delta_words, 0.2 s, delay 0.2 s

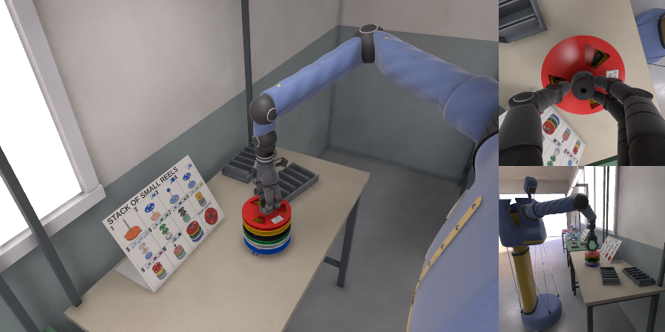R 22 850 971, 0 100 0, 42 0 -91, 40, tips 0 -32 176, 15 30 178, -15 30 178. Base. Camera 1040, -3 58 81, 100 4 0

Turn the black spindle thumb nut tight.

R left 1 near 2 ccw 45 tipleft 1 close 1t500500500i500500500m500500500
